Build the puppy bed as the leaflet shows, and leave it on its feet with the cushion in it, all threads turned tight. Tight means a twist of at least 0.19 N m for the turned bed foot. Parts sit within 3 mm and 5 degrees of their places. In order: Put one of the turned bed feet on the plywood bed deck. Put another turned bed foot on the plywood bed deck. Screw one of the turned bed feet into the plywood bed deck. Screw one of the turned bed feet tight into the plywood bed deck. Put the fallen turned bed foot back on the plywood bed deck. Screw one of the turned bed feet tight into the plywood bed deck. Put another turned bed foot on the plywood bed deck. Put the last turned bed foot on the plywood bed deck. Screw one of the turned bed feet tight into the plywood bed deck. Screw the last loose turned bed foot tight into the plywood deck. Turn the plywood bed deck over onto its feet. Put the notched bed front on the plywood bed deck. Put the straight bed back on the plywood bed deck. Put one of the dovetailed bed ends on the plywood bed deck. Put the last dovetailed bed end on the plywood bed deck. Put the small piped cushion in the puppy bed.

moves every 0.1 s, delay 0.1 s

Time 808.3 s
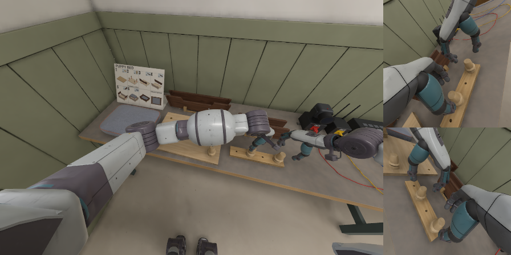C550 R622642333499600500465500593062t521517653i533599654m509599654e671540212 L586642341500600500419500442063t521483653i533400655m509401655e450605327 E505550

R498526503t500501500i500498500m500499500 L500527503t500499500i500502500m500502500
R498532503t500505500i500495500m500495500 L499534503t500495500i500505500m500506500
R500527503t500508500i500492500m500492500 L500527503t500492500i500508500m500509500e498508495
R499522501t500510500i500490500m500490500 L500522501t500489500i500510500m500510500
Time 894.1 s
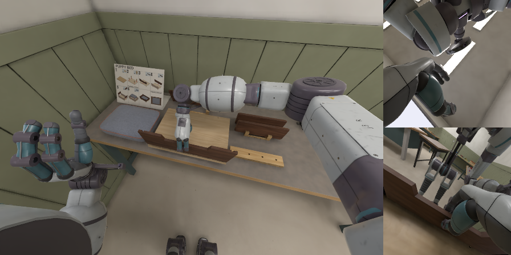C550 R490637336499599489482489402009t523542653i534572655m508571654e590560330 L433547293514416552478549585069t521487653i534397654m509397654e414647185 E505550

hold
R498505501500501499500
R498501500500501498500
R498498500
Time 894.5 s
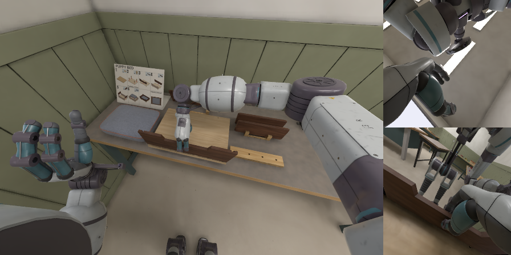C550 R490637336500599489481489402009t523542653i534572655m508571654e590560330 L433547293514416552478549585069t521487653i534397654m509397654e414647184 E505550

R498494500500500498500
R498491500
R498490500500501498500
hold
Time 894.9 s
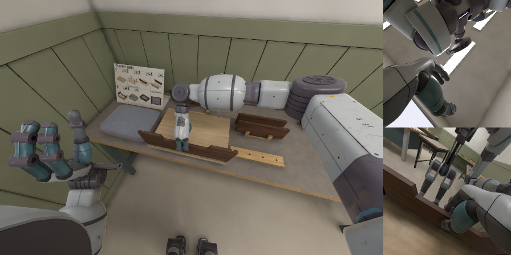C550 R490634335502599489481490402009t523542653i533572655m508571654e590558330 L433547292514416552478549585069t521487653i534397654m509397654e415647184 E505550

hold
hold
R500499500
hold
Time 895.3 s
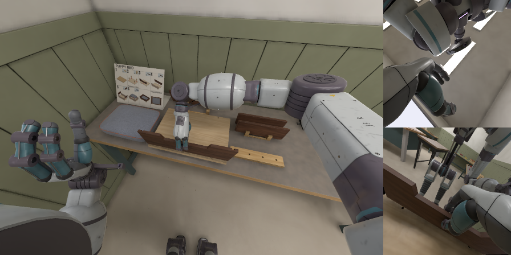C550 R490634336503599489480490403009t523542653i533572655m508571654e590558330 L433547293514416552478549585069t521487653i534397654m509397654e415647184 E505550

hold
hold
R500500499
hold
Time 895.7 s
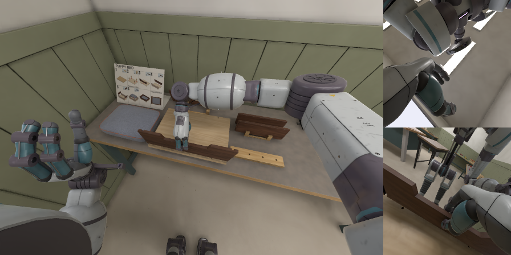C550 R490634336503599489480490403009t522542653i533572655m508571654e590558330 L433547293514416552478549585069t521487653i534397654m509397654e415647184 E505550

hold
hold
R499500500500499501500
hold
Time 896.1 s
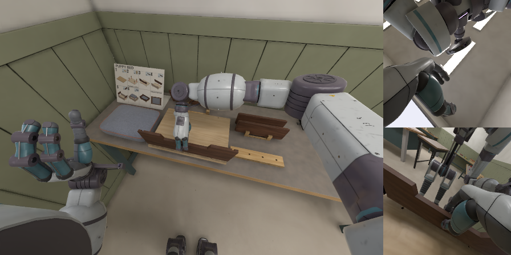C550 R490634336503599489480490402009t523542653i533572655m508571654e590558330 L433547293514416552478549585069t521487653i534397654m509397654e415647184 E505550

R500500501
R500499501501500500500
R500499500
hold
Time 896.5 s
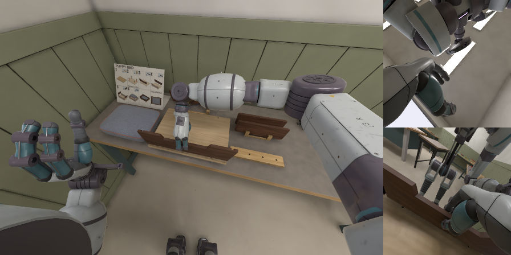C550 R490634336502599490481491402009t523542653i533572655m508571654e590558330 L433547293514416552478549585069t521487653i534397654m509397654e415647184 E505550

hold
R501499499
R502499499500500501500
hold
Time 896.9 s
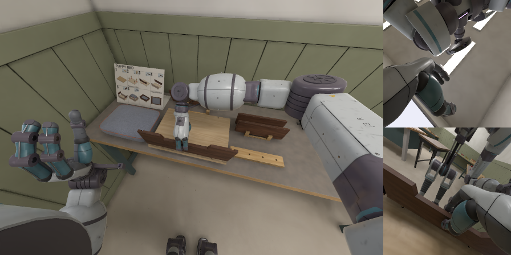C550 R490634335502600490481491402009t523542653i533572655m508571654e590559330 L433547293514416552478549585069t521487653i534397654m509397654e415647184 E505550

hold
hold
hold
R499501500
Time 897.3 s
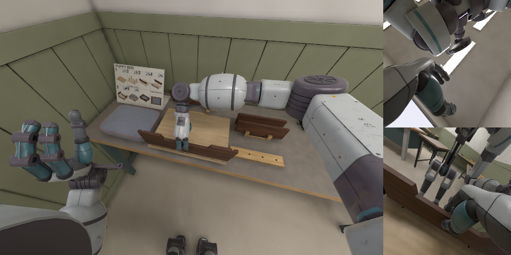C550 R490634336501600490481491402009t523542653i533572655m508571654e591559330 L433547293514416552478549585069t521487653i534397654m509397654e415647184 E505550

R499503500500500499500
R500505500e497499501
R500505500e498499501
R500506500e499502500
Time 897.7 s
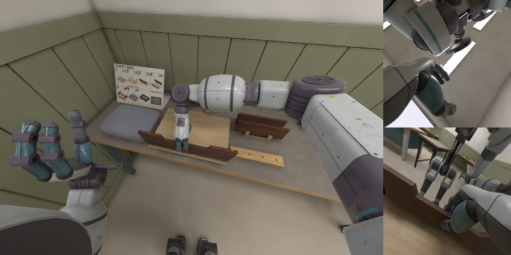C550 R490636336502600490481491402009t523542653i533572655m508571654e590559330 L433547293514416552478549585069t521487653i534397654m509397654e415647184 E505550

R500507499e499504500
R500506499m500483491
R500505499
hold
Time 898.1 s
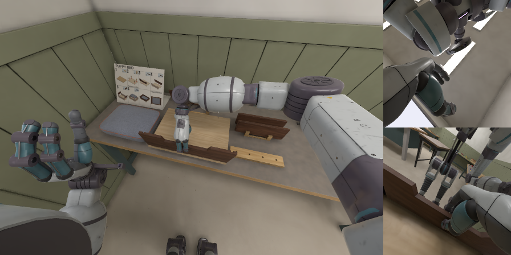C550 R490638336502600490481491402009t523542653i534572655m510571654e589560330 L433547293514416552478549585069t521487653i534397654m509397654e415647184 E505550

R500504499
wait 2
R500505499t501519494i498490497m498491496
Rt499500500i500499500m500499500
Rt500499500i500501500m500501500
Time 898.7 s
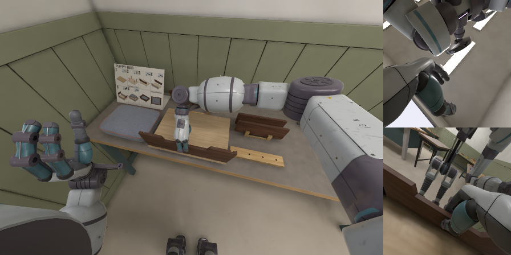C550 R490638336502600490481491402011t523540653i533572655m510571654e589560330 L433547293514416552478549585069t521487653i534397654m509397654e415647184 E505550

hold
Rt500501500i500501500m500501500
Ri500501500m500501500
Rt500497499i500506499m500505499
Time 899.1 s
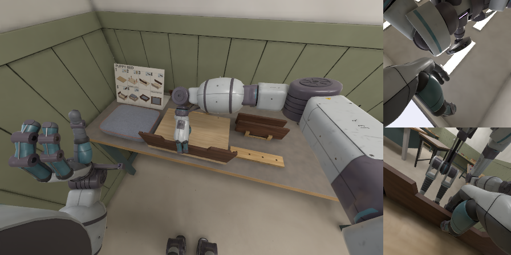C550 R490640335502599490481491402014t523538654i534573655m510572654e589561330 L433547293514416552478549585069t521487653i534397654m509397654e415647184 E505550

Rt499493499i500509500m500510500
Rt499489499i500511500m499512500
Rt499489500i500510500m499512501
Rt500494501i500507500
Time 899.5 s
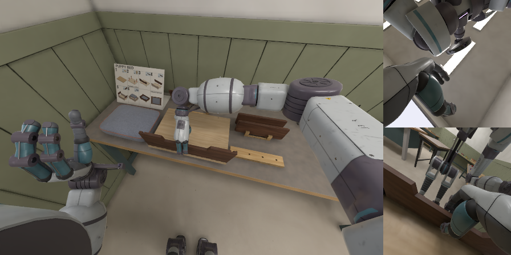C550 R490640335502599490481491402034t522529653i534584655m510584654e589561330 L433547293514416552478549585069t521487653i534397654m509397654e415647184 E505550

Rt500499500
Rt500501500
hold
hold
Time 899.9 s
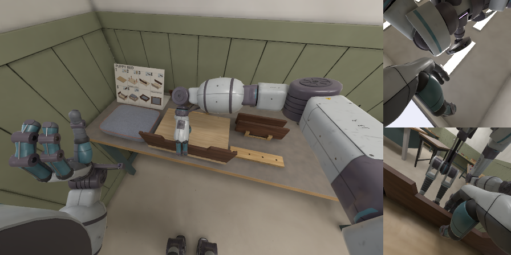C550 R490640335502599490481491402042t522526653i534589655m509589654e589561330 L433547293514416552478549585069t521487653i534397654m509397654e415647184 E505550

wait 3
R500497501
R500491501
R500481502
R499470503e502482502
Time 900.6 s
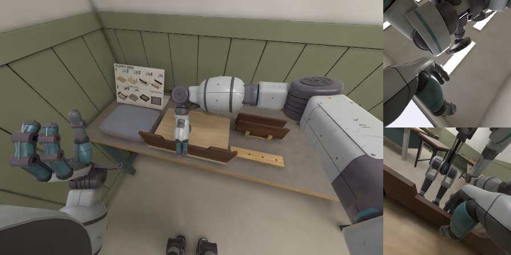C550 R490636336502600490481491402042t522526653i534589655m509589654e590559330 L433547293514416552478549585069t521487653i534397654m509397654e415647184 E505550

R501462503501503501500e509478500
R506459503502507502500e520478495
R515465501504515505500t500503500i500497500m500497500e541483485
R524469500507524509500t500508499i500495499m499496499e563485472
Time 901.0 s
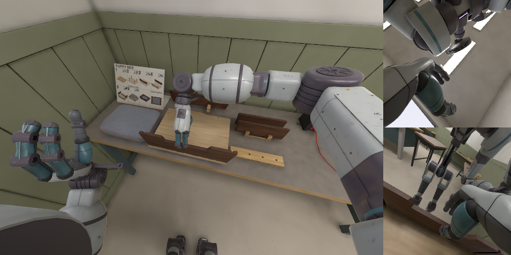C550 R493620337498600494471494404041t522527653i534588655m509589655e599550328 L433547293514416552479549585069t521487653i534397654m509397654e415647184 E505550

R530476500508532511500t500501500i500498500m500499500e576491460
R529480503508535513500t500502500i500498500m500498500e576496453
R523486508506537513500t501513497i499493498m500493498e567501451
R516492514504537514500t500499500i500501500m500500501e555506454
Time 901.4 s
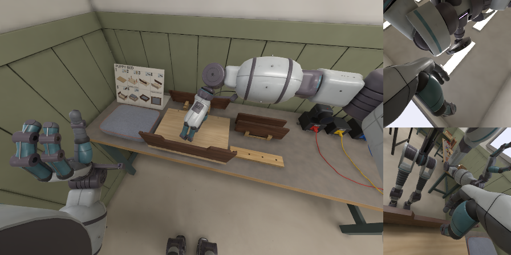C550 R502612339483598510431495428029t522534652i533583654m509584654e627548311 L433547293514416552478549585069t521487653i534397654m509397654e414647184 E505550

R510497520501537514500i500503501m500502501e544508459
R507502525499538514500m500504501e534509465
R505505530498538513500e525506472
R504509535496538513500e516502480
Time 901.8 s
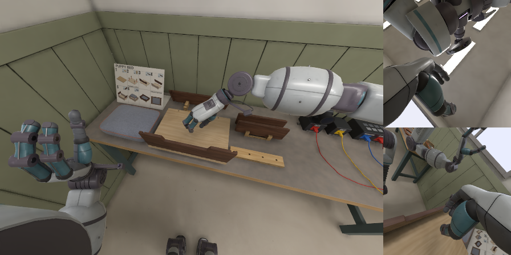C550 R505611349474594521406480472036t521530653i533586655m509586655e641549297 L433547293514416552478549585069t521487653i534397654m509397654e414647184 E505550

R502510535495534512500e508497490
R500509533495528509500
R500510529496524507500
R500509529496522506500e497502504
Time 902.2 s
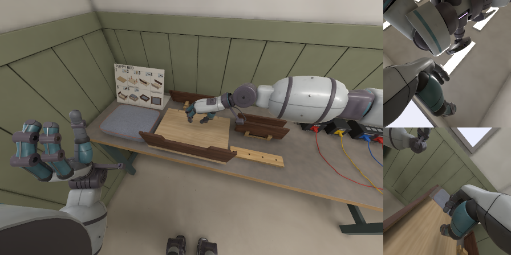C550 R506615365472593525407467518036t521530653i533586655m509586654e643547296 L433547293514416552478549585069t521487653i534397654m509397654e415647184 E505550

R500510533495523505500e495524502
R501513538493524505500
R501512544493527505500
R503515553491530504500
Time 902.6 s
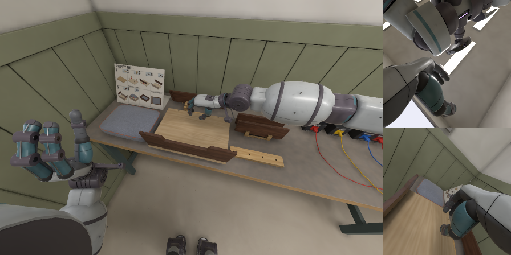C550 R506619378473593524419465547036t521530653i533586655m509586654e639559298 L433547293514416552478549585069t521487653i534397654m509397654e415647185 E505550

R503517562490533503500
R504516568490534501500e464537523
R504517570490534500500e458527529
R504516570490533499500e453517533
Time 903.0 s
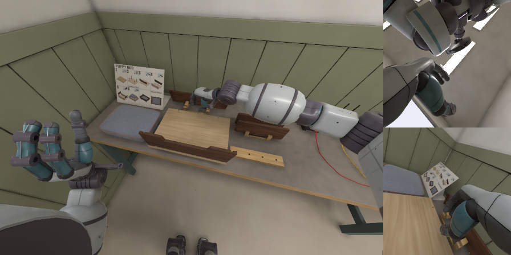C550 R508626407482597518455475586036t522530653i533586655m509586654e626573306 L433547293513416552478549585069t521487653i534397654m509397654e415647184 E505550

R505516570490532498500e447511535
R506514570491531496500e441504537
R507513569491530495500e435499537
R507513566492528494500e431495535
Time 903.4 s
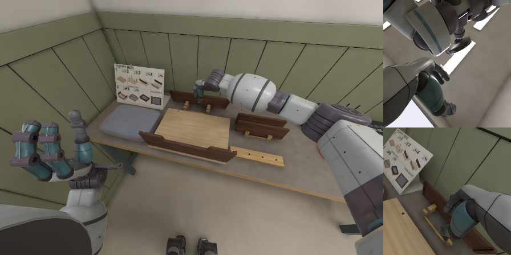C550 R510631432490599510490489599036t522530653i533586655m509586654e603575320 L433547293513416552478549585069t521487653i534397654m509397654e415647184 E505550

R506511563492526494500e426491533
R505510554494522494500e427490527
R504509545495519495500e430490521
R503505528498512496500
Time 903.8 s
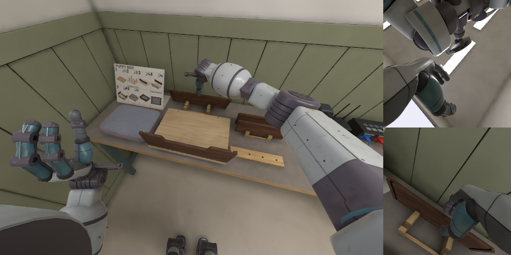C550 R513634454498600500521500598036t522530653i533586655m509586654e574570331 L433547293513416552479549585069t521487653i534397654m509397654e415647184 E505550

hold
R502502501501501498500
hold
hold
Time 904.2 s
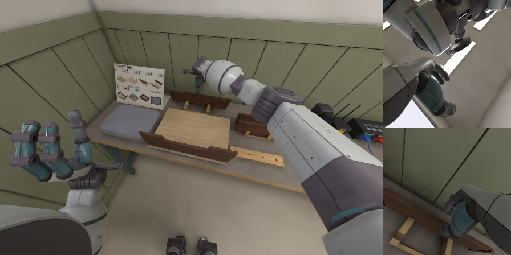C550 R514635457500600500525500597036t522530653i533586655m509586654e569570333 L433547293514416552478549585069t521487653i534397654m509397654e414647185 E505550

hold
hold
hold
R500500501
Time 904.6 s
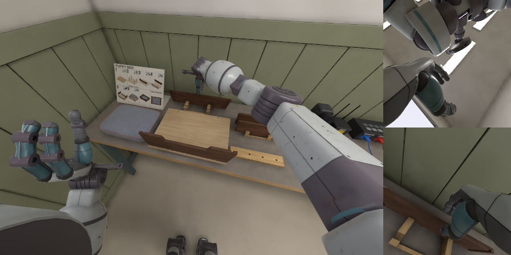C550 R514635457500600500525500597036t522530653i533586655m509586654e569570333 L433547293514416552478549585069t521487653i534397654m509397654e415647184 E505550

hold
hold
hold
R498511501
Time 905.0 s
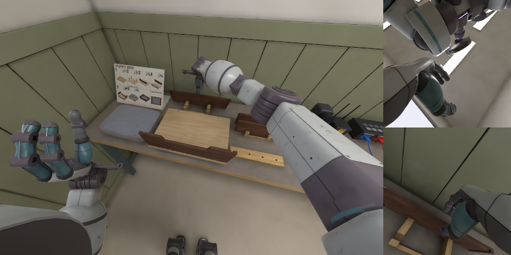C550 R514635457500600500525500597036t522530653i533586655m509586654e568570333 L433547293514416552478549585069t521487653i534397654m509397654e415647184 E505550

R497523502
R497529501
R498524501t500501501i500497500m500498500
R500518501t500504501i500494500m500495500
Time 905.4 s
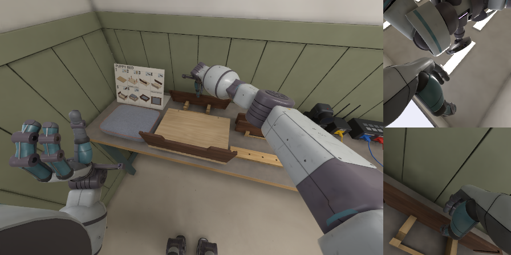C550 R513645457500600500525500597036t521530653i533586655m509586654e564574332 L433547293514416552478549585069t521487653i534397654m509397654e415647184 E505550

R500515500t500505500i500494500m500495500
R500509499t500506500i500494500m500495500
R500504500500499500500t500505500i500494500m500495500
Rt500504500i500494500m500495500
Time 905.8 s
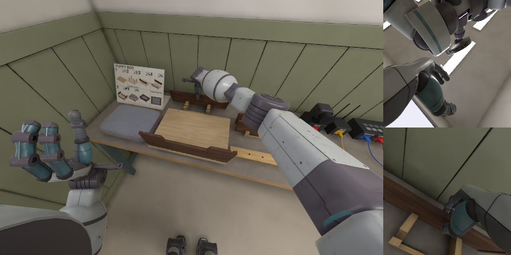C550 R513649457500600500524500597022t522536654i533578655m509579655e562576332 L433547293514416552478549585069t521487653i534397654m509397654e415647184 E505550

R500500500500500500500t500505500i500493500m500495500
Rt500505500i500493500m500495500
Rt500505500m500495500
Rt500500499i500499499m500495500
